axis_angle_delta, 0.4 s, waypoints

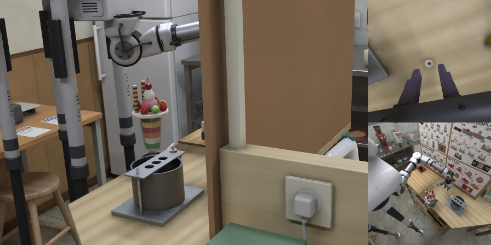R 639 -267 50, 0 0 -100, 31 95 0, 30. Base. Camera 1065 -1463 551, -39 87 -29, 92 39 -6

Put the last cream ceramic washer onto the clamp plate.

position: -0.1 -0.1 -3.6; rotation: 0.46 -0.86 0.23 0.2
base: 0.0 0.0 0.0
